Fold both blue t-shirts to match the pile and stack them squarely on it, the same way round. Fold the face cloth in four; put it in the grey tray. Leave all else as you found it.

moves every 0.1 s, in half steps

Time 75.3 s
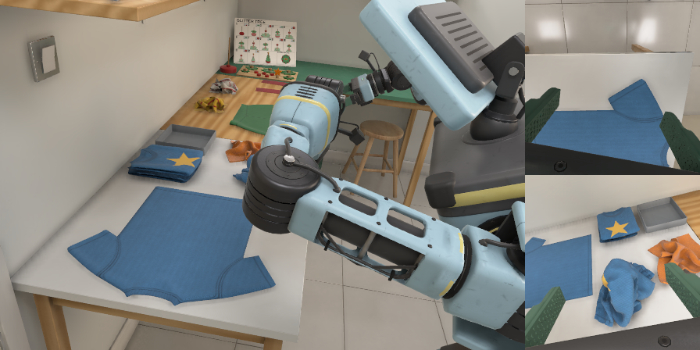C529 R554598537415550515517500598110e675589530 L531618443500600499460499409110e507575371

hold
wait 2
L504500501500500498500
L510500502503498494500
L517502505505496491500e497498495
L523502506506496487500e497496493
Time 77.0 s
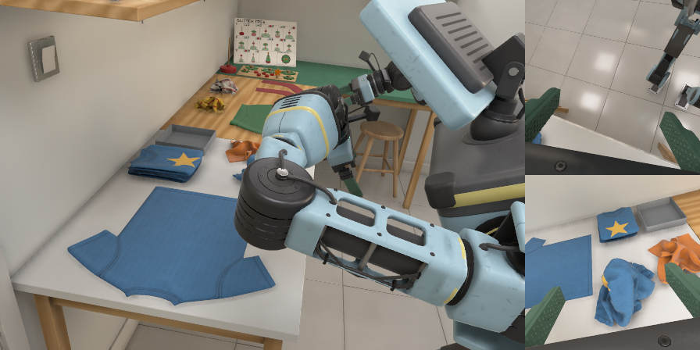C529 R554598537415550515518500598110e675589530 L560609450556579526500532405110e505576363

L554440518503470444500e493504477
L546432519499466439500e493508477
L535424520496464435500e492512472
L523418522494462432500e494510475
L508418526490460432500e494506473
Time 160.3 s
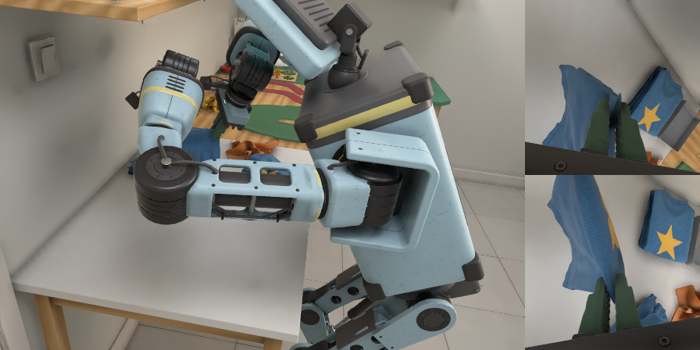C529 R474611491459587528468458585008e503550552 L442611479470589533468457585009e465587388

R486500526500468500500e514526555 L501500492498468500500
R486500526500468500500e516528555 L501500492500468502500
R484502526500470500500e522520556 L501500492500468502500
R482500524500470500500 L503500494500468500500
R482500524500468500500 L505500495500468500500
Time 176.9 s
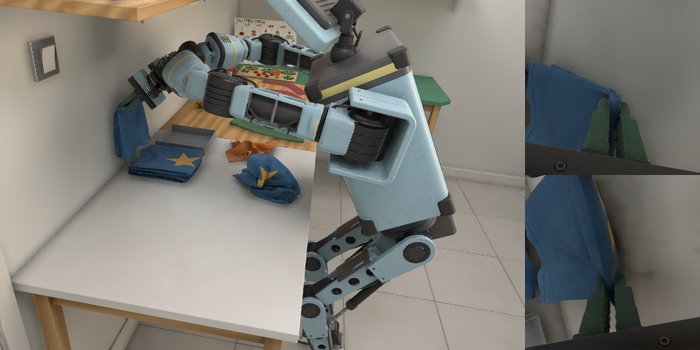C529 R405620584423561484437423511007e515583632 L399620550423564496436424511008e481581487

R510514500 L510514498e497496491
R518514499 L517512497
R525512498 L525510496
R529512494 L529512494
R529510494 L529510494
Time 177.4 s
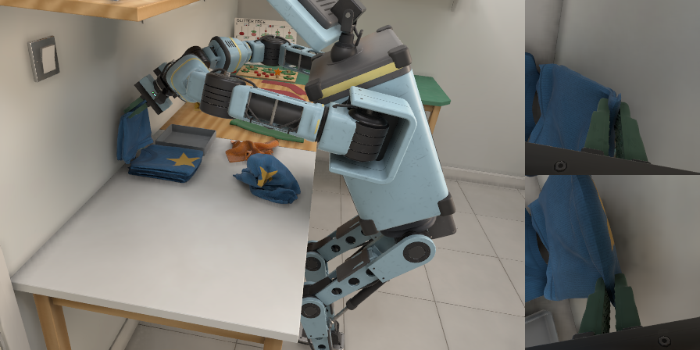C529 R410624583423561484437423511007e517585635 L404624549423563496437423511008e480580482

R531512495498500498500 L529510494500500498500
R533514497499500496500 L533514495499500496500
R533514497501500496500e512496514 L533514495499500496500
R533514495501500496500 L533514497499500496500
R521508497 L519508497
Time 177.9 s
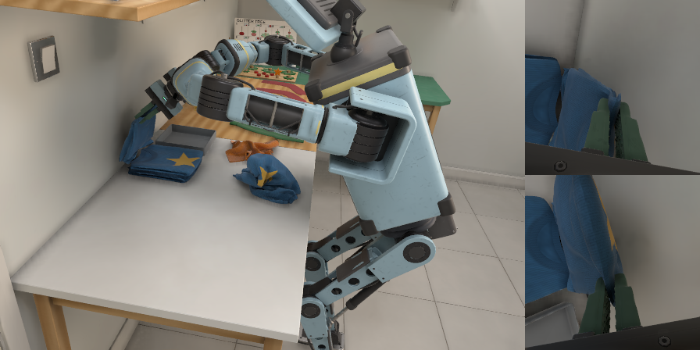C529 R419627582424563484435425511007e521585639 L413627548425565496435425512008e479580478

hold
L500502500
hold
hold
hold
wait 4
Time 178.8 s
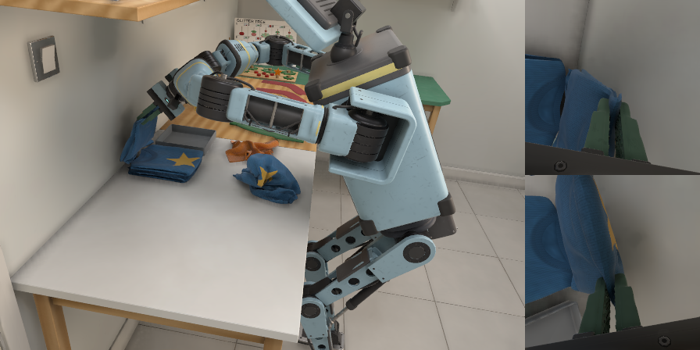C529 R420628582425564484434426512007e521585639 L414628548425566496434426512008e479581478

R517510497 L517510497
R533522495 L533522493e496502487
R541528494 L540528492e496504487
R541530494 L540528492e498502490
R539530494 L539530494
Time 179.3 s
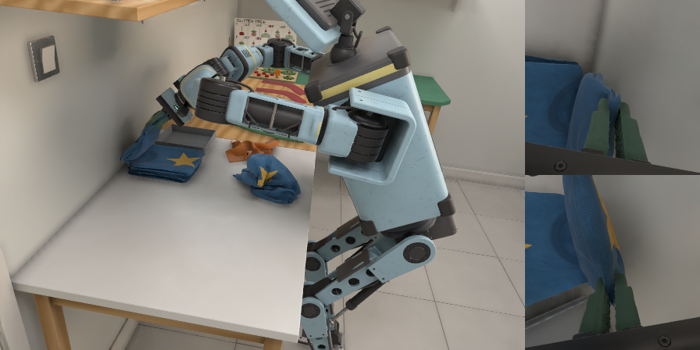C529 R428633580425564484434425512007e524588643 L422633546425566496434426512008e478581475

R539538494 L539538494
R539542496 L541542494
R539538496 L539536494
R537538494500500500500 L537538494
R535540495 L535540493
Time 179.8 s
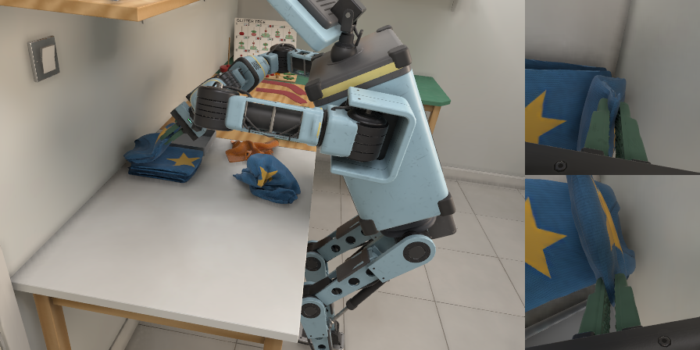C529 R438643579425564483434426512007e528594646 L432643545425566496434426512008e478586473

R533540495 L533540495500498500500
R533540497 L533540495
R531538497 L531536497
R527534496500500498500 L527534496500500498500e501512506
R525532498 L525532498
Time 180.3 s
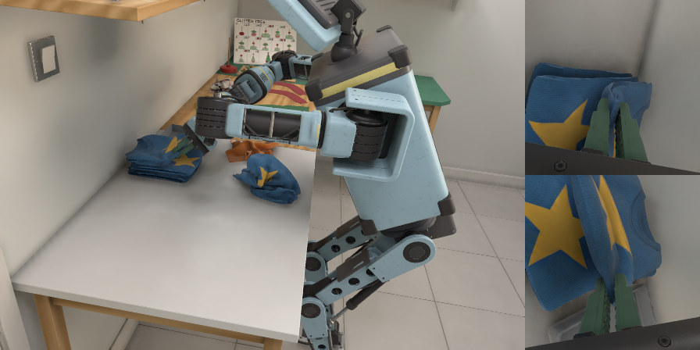C529 R447653577425564483434426512007e532601648 L441653544425566495434426511008e478591474

R525532498500500498500 L525532498500500498500
R518526499e506508503 L521528497498500498500
R514518498 L514520498
R512514498 L510514498
R510516498 L510514498
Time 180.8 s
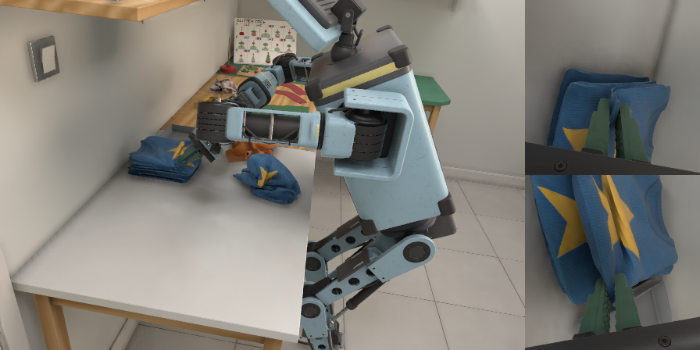C529 R451659577426565483433427512007e533604648 L445659543426567495433427512008e478594475

R506510499 L507510497
L504506499
hold
hold
hold
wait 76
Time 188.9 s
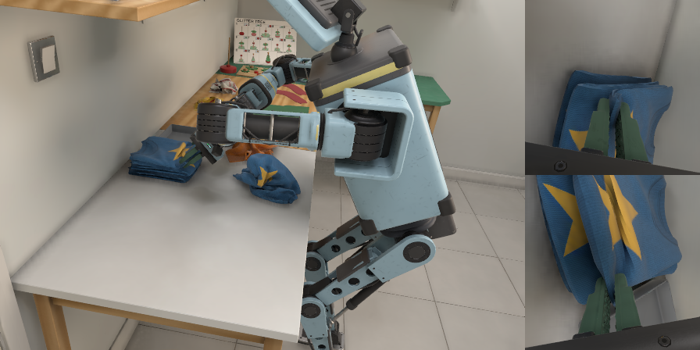C529 R452661576426565483433427512007e533604648 L446661543426567495433426512009e478595475

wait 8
R504500499500500502500 L504502499502500500500
R509500497501500506500 L509502497501500504500
R510498498501500506500 L513502496501500506500
R513498496501500506500 L513500496501500506500
R513500496501500506500 L513502494501500504500
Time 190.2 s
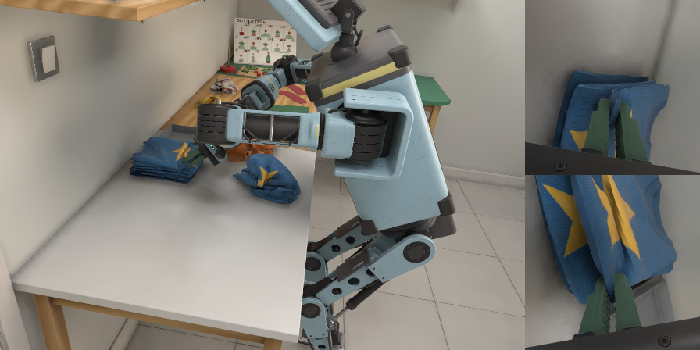C529 R455661576423562484436424511007e535606649 L449661542423563496437423511009e478595475

R513502496501500506500 L513504496499500504500
R511502496501500506500 L511504496499500504500
R510504498 L511504496501500504500
L507502497
R502500500500500502500 L504502499
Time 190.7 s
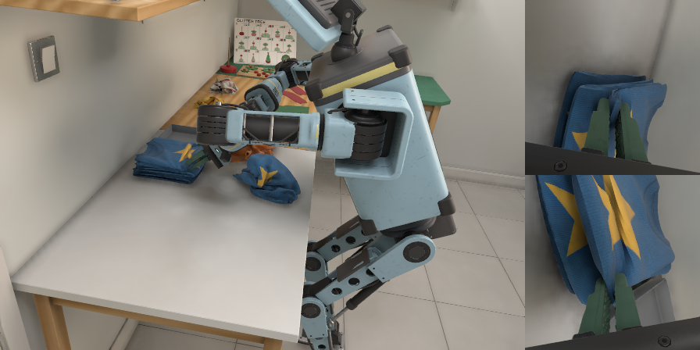C529 R457661575421559484439422511007e536608649 L451661541420560497440421510009e478596475

hold
hold
hold
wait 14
R500496500500500500510 L498498500498500498510
R498494500500500500513 L496494499498500498512
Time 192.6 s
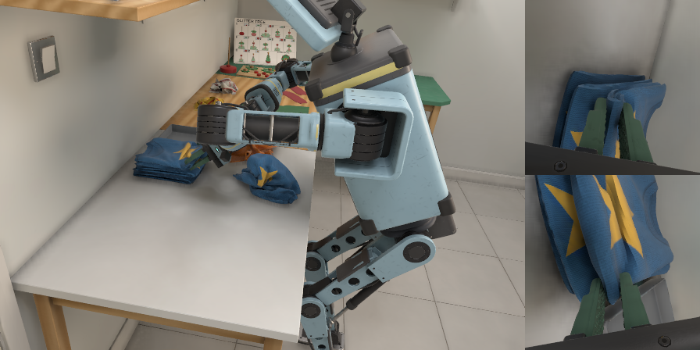C529 R457661575421559484440421511021e536609650 L451660541420560497440421511020e478596475

R496492501 L496494499
R494492501500500500510 L494494499500500500510
R494490501 L494490501
R496490499 L498494500
R509494497500500498500 L508494499500500498500
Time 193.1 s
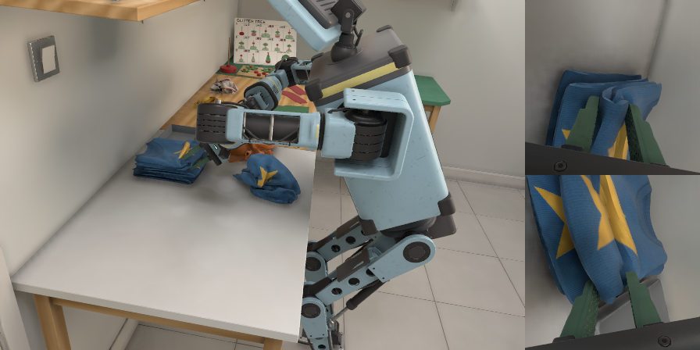C529 R456658575421559484439421511030e536607650 L450659541421561496439421511030e478595474

R521498497501500496500 L521496497501500496500
R527498496501500496500 L525496496499500496500e500492502
R527496496499500494503 L527496496499500494503
R529496494498500490500 L531494497498500490500
R533492493497500483505e499478504 L531492495496500485500
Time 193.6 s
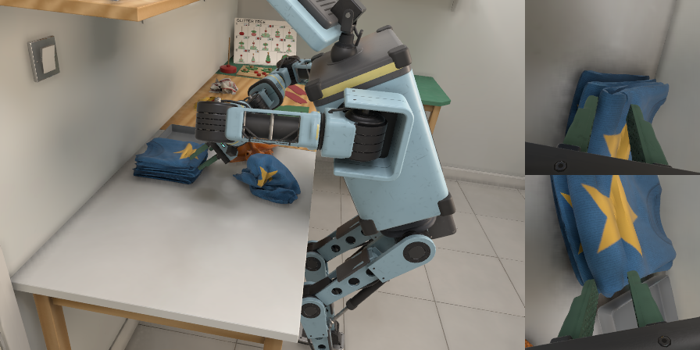C529 R464658574425564484434426512036e538606651 L458657540425566496434426512033e478594474

R535490493497500481500e499472506 L533490493497500483500
R533488495497500481505 L531488493497498481507
R523482495497500477500 L523480495497500477500
R512472498496500475505 L512470498496500475505
R509466497496498473500 L506466499496500473500
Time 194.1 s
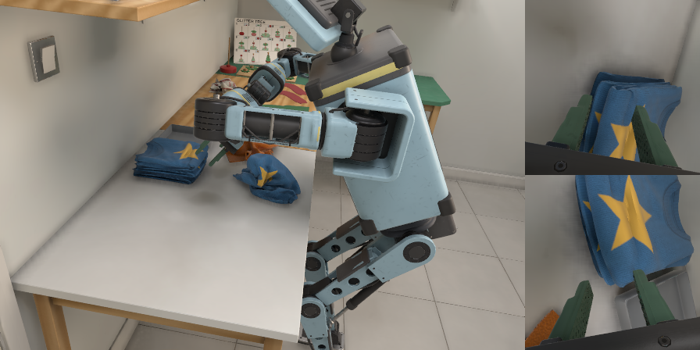C529 R470652573439577481420441514045e537598652 L464652539440580493421441514045e477591471

R508464499496500473505 L506466499494500473505
R509466497496500473500 L506466499496500473500
R509468497496500475500 L508468499496500475500
R504480499496500485500 L504480499496500485500
L502492500499500496500
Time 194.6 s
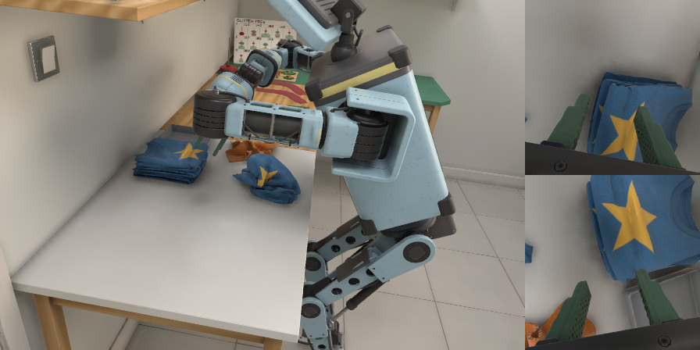C529 R471645572455587478411458516050e535590651 L465645539456589490411458516050e477587469

R500500500
hold
R500500500
hold
L500502498
L498502498
hold
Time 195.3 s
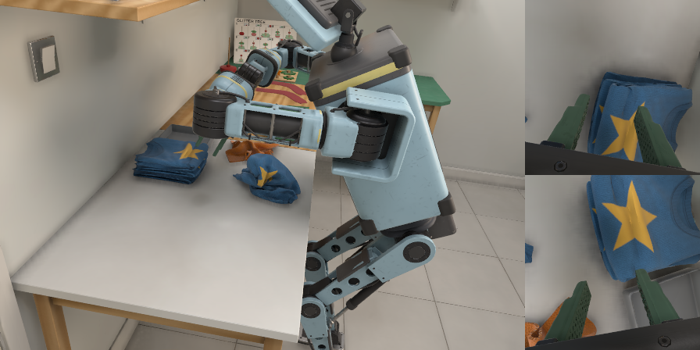C529 R471644572455586478411457516050e535590651 L466645538456589490411458516050e477587468

hold
hold
R505494509506500489500 L519494481502500490503e498490475
R510486516510502477504 L540486462503502480504
R510480516512504476500 L547480455506502477500
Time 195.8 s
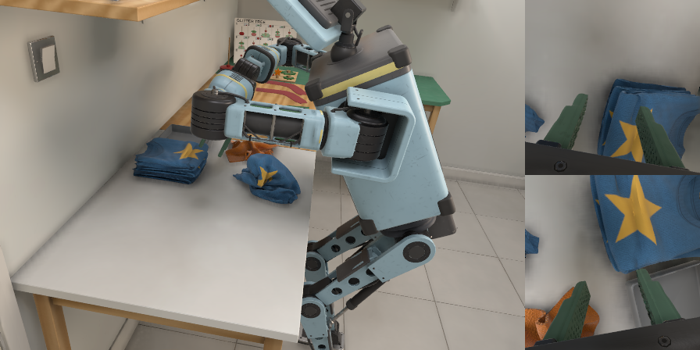C529 R473643575464592483407466516055e533588650 L471643533464593492407466516054e476586464

R512482516512504476504e482470485 L547482455506502475500
R511482518512504474500 L547482455504502474500
R511482520512504474500 L547482455504502474504
R511480518510504473500 L545482454504502474500
R511480518510502473504 L545482454504502474500
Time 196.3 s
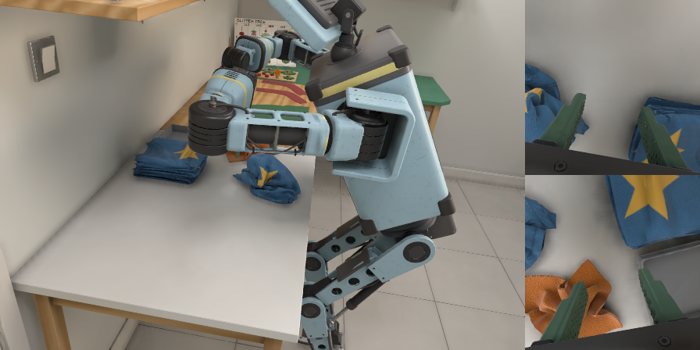C529 R476638579487599493402488517060e529581646 L483638521487599497402487517058e477587448

R511480518512502476500 L547482455504502474500
R512480516512502477500 L545482458506502477500
R509488509506502485500 L528488474502502486500
L509496491501500494503
hold
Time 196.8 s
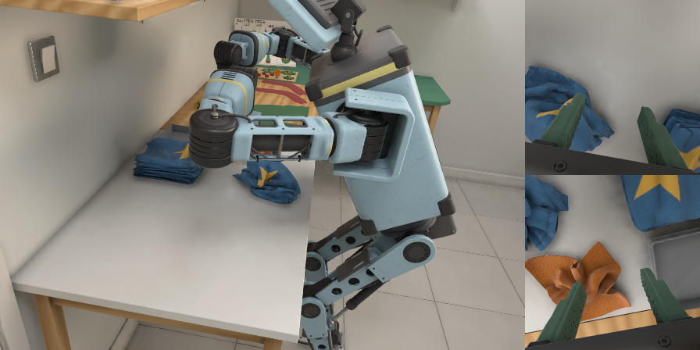C529 R478634582500600499402500517060e526578643 L491634514500600500402500517061e479588438

R500500502
hold
hold
B496501500
B485501500
L502500498 B469501500
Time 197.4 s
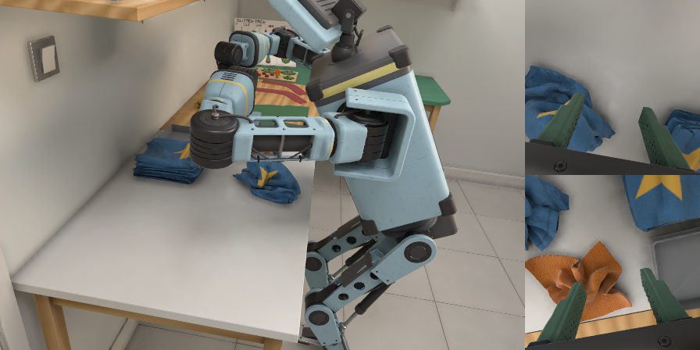C529 R479635582500600499402500517060e528578643 L492635514501600500402501517061e481588438

B455501500
B447502500
B445502501
B449502501
B458502500
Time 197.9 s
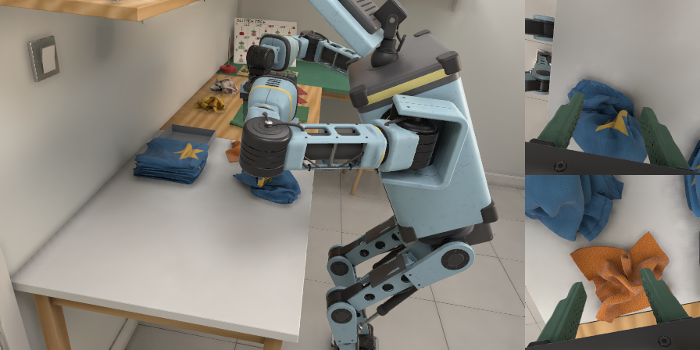C529 R506634576500600500402500517060e554578637 L519635507500600500401500517061e507588432

B473501500
B489500500
hold
hold
hold
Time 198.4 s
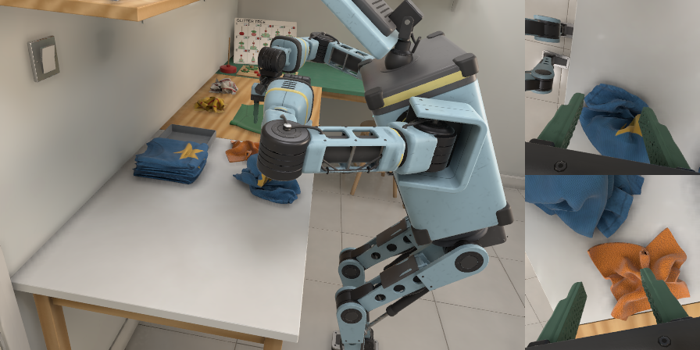C529 R512635575500600499402500517060e561578636 L525635506500600500401500517061e514588430

hold
hold
hold
hold
L507520507500510500496
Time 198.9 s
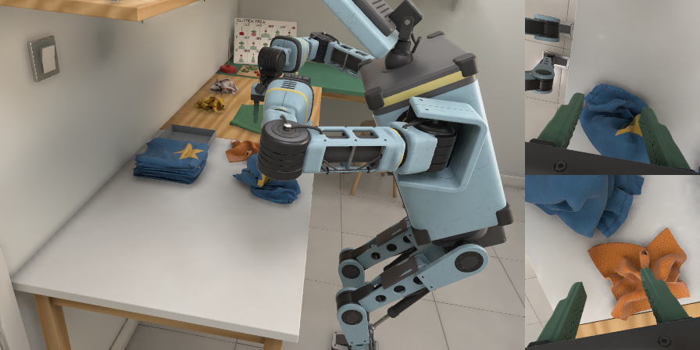C529 R513634574500600499402500517060e561578636 L526635506500600500401500517061e514588430

L512540512500522500493
L514550514500526500500
L512548516500526500497
L514550516500526500500
L514548516500526500497
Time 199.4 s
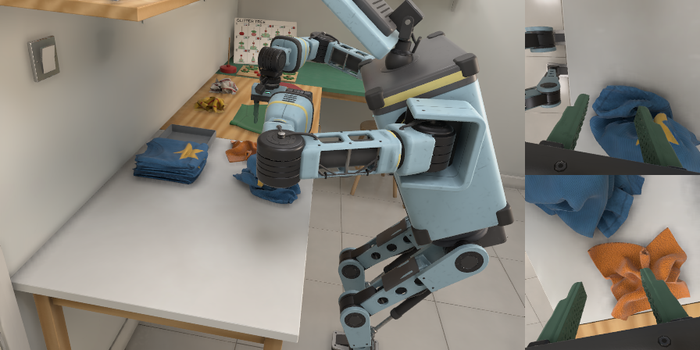C529 R513634574500600500402500517060e561578636 L529647510500600500408500539051e513595435

L514548514500526500500
L514546514500524500500
L509528509502514500500
hold
hold
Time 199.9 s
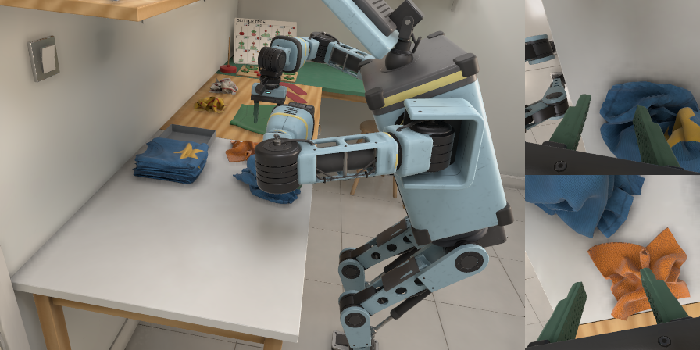C529 R513634574500600500402500517060e561578636 L532656513500600500415500553048e513601438

hold
L500500500
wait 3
L497524506500500500496
L495548509500500500492
L495560509e504526513
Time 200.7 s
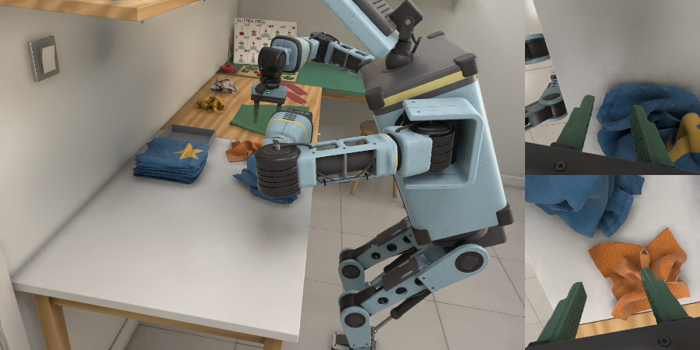C529 R513634574500600500402500517060e561578636 L531662514500600500415500553040e514604439

L495556507
L497544506
L500532502
L500528500
L500526500500500500495
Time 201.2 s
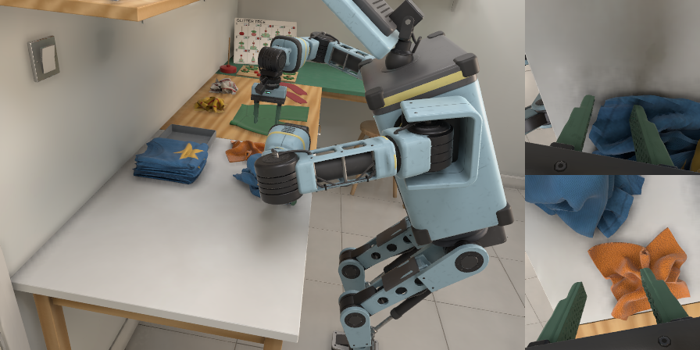C529 R513634574500600500402500517060e561578636 L531673515500600500415500553040e515609440

L498514502
L498504502500500500495
hold
L498502502500500500495
hold
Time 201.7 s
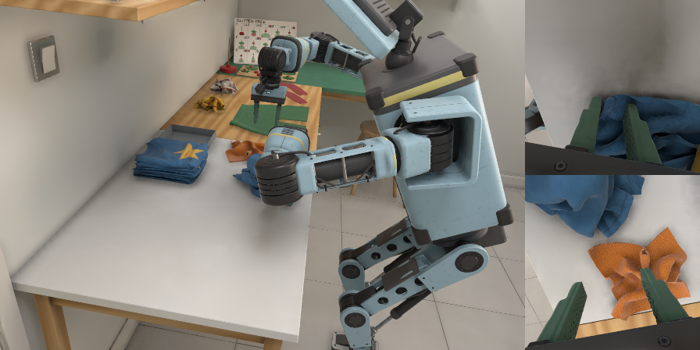C529 R513634574500600500402500517060e561578636 L530674515500600500415500553025e515610440

L498502502500500500496
L498502502
L498502502500500500495
L496502501
L496502501500500500495
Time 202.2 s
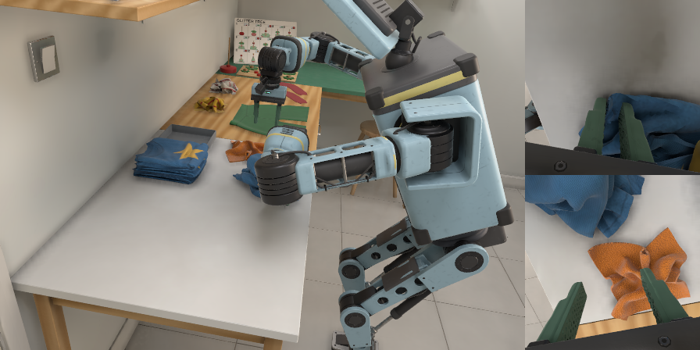C529 R513634574500600500402500517060e561578636 L529674516500600501415500553011e515610440

hold
L498502502498500500497
hold
L498502502500500500500
hold
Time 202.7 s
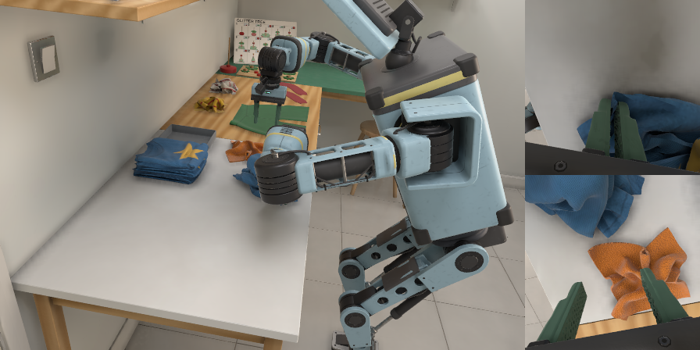C529 R513634574500600500402500517060e561578636 L529674516500600500415500553007e515610441

L498502500500500500497
L498502500
L498502502500500500503
hold
hold
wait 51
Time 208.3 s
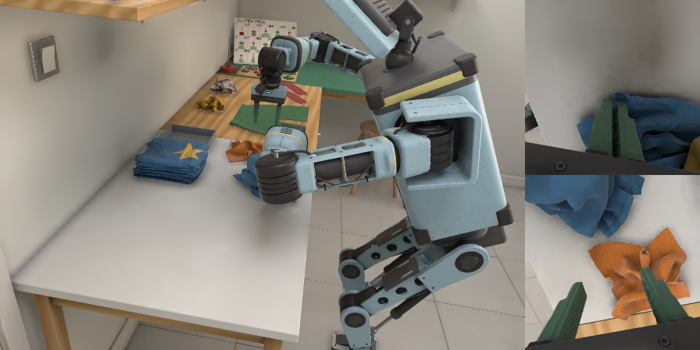C529 R513634574500600500402500517060e561578636 L528674516500600500415500553004e515610441

L495474493502498498500
L492448489502494498500
L490436486504494499500
L492436487505494497500
L492434487505494497500e497462477
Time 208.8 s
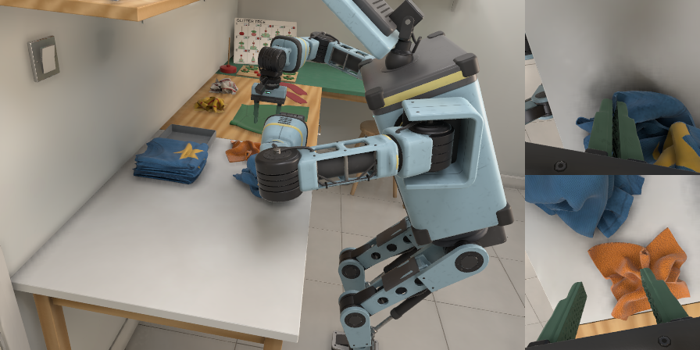C529 R513634574500600499402500517060e561578636 L527662514501600503413500549004e514604436

L492436487502494498500e497460479
L490436488504492499500
L490436488505492497500
L492436487503494496500
R500500500498500500500 L490436484504494499500
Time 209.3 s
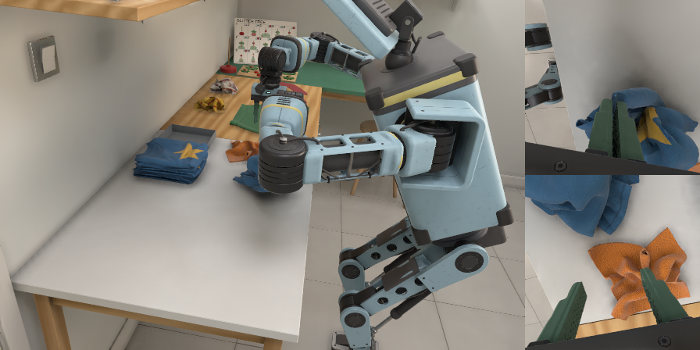C529 R513634574500600499402500517060e561579636 L524646511503600507410500544004e514595430

R503498494492500501500 L489432482509494497500
R506498489485500504500 L486430476513494494500
R506498487481500503500 L484428473515494494500e518470450
R506496487479500503500 L484430471515494494500
R506496487479500503500 L484430473515494494500
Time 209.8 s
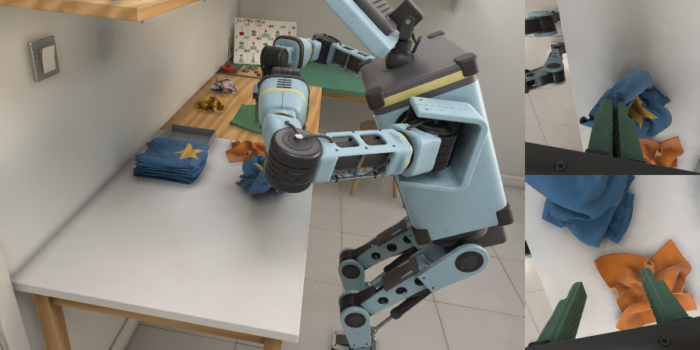C529 R514634572498599486402500517060e565581639 L520625504506598519408499538004e518587418

R506498487481500503500 L484430473515492492500
R504496486481500503500 L484428473515492494500
R506496487479500503500 L482426471515494494500
R506496487479500503500 L482426473515494494500
R506496489481500503500 L484428473515494494500
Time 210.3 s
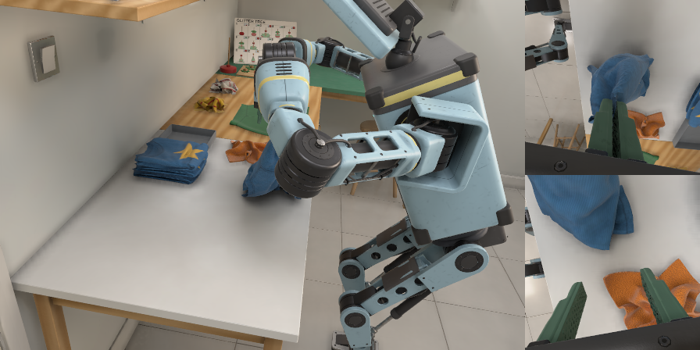C529 R515633568495595469402500518060e570585643 L516606497510594533405499532004e523583408

R506496487481500503500 L484428473517494495500e521478471
R506494487479500503500 L484428473517494495500
R506494487479500503500 L484428473515492494500
R504494488479500503500 L484426473515494494500
R504494484479500503500 L486428476519496495500
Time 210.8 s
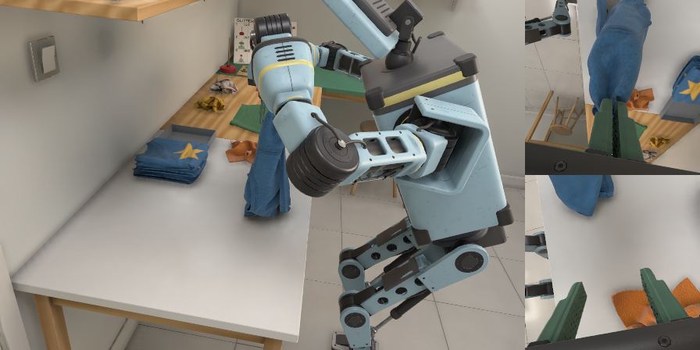C529 R517631565492587452402500517060e575589647 L511586489513587547404500526004e528579402

R503490480479500505500 L487430478521496495500
R501488478479500505500e515506508 L489428480521496493500
R501490480479500503500 L489428480523496493500
R499490482479500503500 L489428480523496495500e512490488
R499490480477500503500 L489428480523496495500e509488491
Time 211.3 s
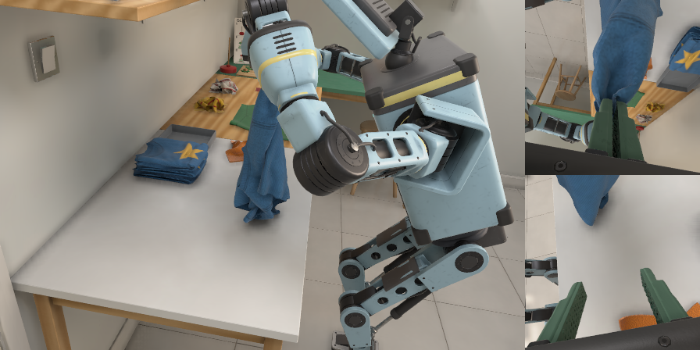C529 R517628560489576436402500518060e579592649 L508566483515575565403499523004e530576399

R501488480477500505500 L489426480523496495500e507486495
R501488480479500505500 L489428480523496495500e507488495
R501488480479500503500 L487426478523496495500
R501488480477498503500 L487428478523496493500
R501488482477498505500 L489426478523496495500
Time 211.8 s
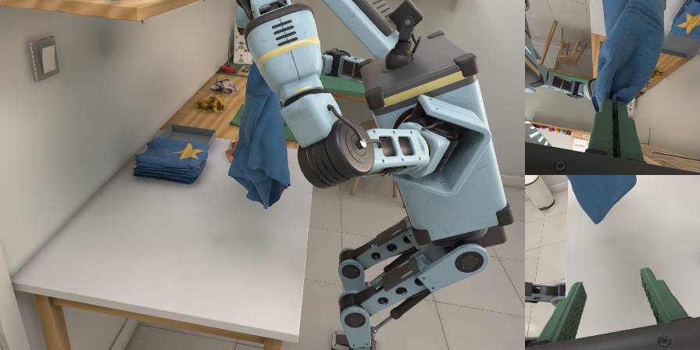C529 R517625554486561422402500517060e581596650 L505546477515559580402500519004e532573398

R500490484479500503500 L489432480521496495500
R502492488488500502500 L494456489513498496500
hold
hold
hold
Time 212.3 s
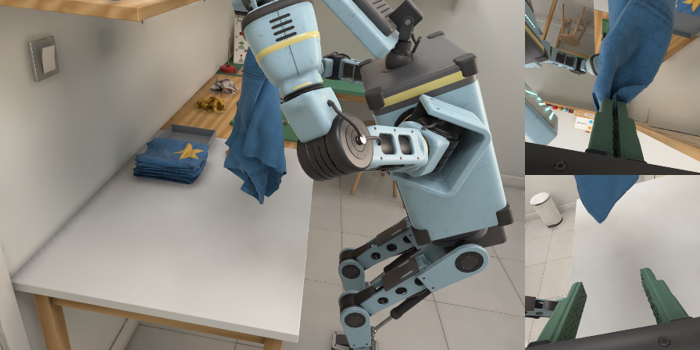C529 R517624552486553416401500517060e582599650 L504537475515550585402500517004e531571400

hold
hold
hold
hold
hold
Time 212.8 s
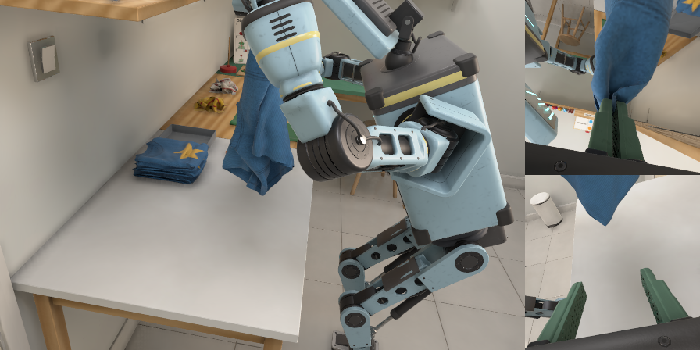C529 R517624552486553416401500517060e582599650 L504537475515550585402500517004e531571399

hold
hold
hold
hold
hold
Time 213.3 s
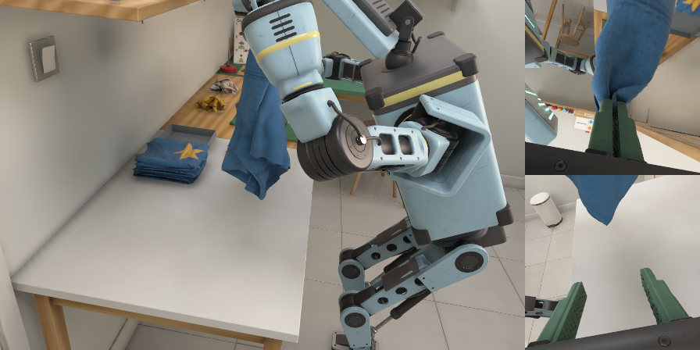C529 R517624552486553416401500517060e582599650 L504537475515550585402500517004e531571399

hold
hold
hold
hold
hold
